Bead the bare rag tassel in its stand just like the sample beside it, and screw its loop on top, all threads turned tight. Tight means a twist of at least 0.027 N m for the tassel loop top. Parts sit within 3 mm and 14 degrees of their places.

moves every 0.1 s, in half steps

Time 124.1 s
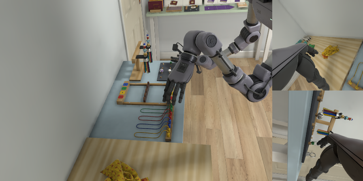C535 R553721650480534592404477487096t515488623i526604625m505603626r489540566l473538559e656668613 L522650455491600499561506579096t515512623i526395624m505394625r484394622l460398603e602657461

R500494500496506501500t500504501i500497501m500494500
R500486500491514504500t500507501i499492501m500489499
R498476500481526506500t500510501i499489501m500490499
R498468500471538508500t500510500i499489500m500492500
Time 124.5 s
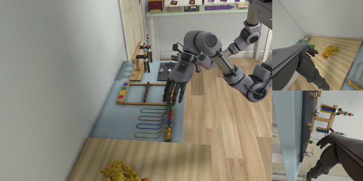C535 R553718650488541591404474499086t516495624i525596626m505596625r489540566l473538559e655669611 L522650455491600499561506579096t515512623i526395624m505394625r484394622l460398603e602657461

R500464500465546511500t499510500i499490500m500491500
R502466500464548513500t499511500i499490500m500490500
R504474499462546513500t500511500i499490500m500489500
R504482501464546513500t500511500i499490500m500489500
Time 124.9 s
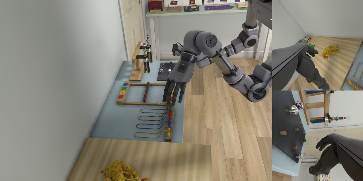C535 R554713650511564576412471537060t515509624i524583626m505584625r489540566l473538559e650671605 L522650455491600499561507579096t515512623i526395624m505394625r484394622l460398603e602657461

R504490501462546515500t500511500i499489500m500489500
R502498502463546517500t500510500i499489500m500489500
R505502503463546521500t500510500i499494500m500490500
R507504505466542523500t500509500i499494500m500495500
